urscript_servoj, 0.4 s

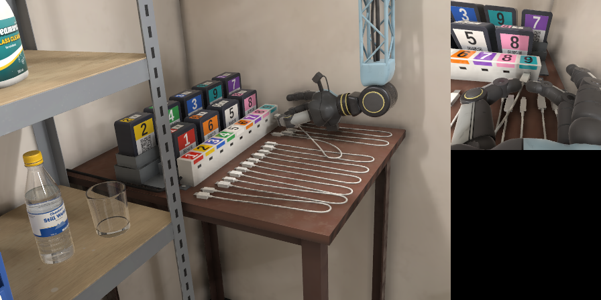R joints 51 92 0 93 -44 -78 85, 639 -421 43, 96 -10 -26, -10 -99 3, 7, tips 0 -20 160, 30 87 178, 0 10 158, -30 87 178. Torso joints 821. Base. Camera 191 822 484, 43 -82 -37, -90 -43 -9
servoj([0.8955, 1.6099, -0.0011, 1.6149, -0.7745, -1.3643, 1.4772])
rq_move(243)
set_thumb([0.000, -0.020, 0.160])
set_index([0.030, 0.087, 0.178])
set_middle([0.000, 0.010, 0.158])
set_ring([-0.030, 0.087, 0.178])
set_torso([0.821])
set_base([0.000, 0.000, 0.0000])

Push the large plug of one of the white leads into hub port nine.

servoj([0.8951, 1.6097, -0.0049, 1.6033, -0.7753, -1.3591, 1.4814])
rq_move(255)
set_thumb([0.000, 0.001, 0.147])
set_middle([0.000, -0.014, 0.144])
set_ring([-0.030, 0.086, 0.178])
set_base([0.000, 0.000, 0.0003])
